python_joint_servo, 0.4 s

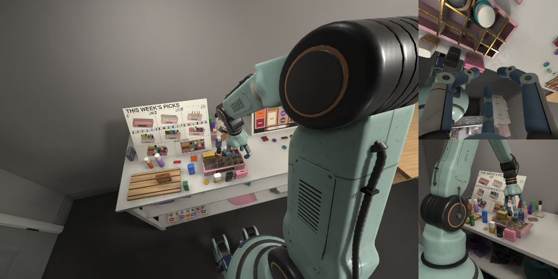R joints -3 15 114 -20 53 107, 372 -46 144, -16 -28 -95, 2 -96 28, 38, tips 0 -27 146, 23 13 147, -24 14 147. Torso joints 249. Base. Camera 48 190 693, 62 -16 -77, -25 -97 0
arm.servo_j([-0.057, 0.270, 1.998, -0.354, 0.933, 1.874])
arm.gripper.move(0.038)
arm.move_thumb(0.000, -0.027, 0.146)
arm.move_index(0.023, 0.013, 0.147)
arm.move_middle(-0.024, 0.014, 0.147)
torso.move(0.249)
base.move(0.000, 0.000, 0.000)

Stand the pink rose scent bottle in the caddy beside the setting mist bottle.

arm.servo_j([-0.055, 0.268, 1.988, -0.346, 0.939, 1.831])
arm.move_index(0.024, 0.014, 0.147)
base.move(0.000, -0.001, 0.000)
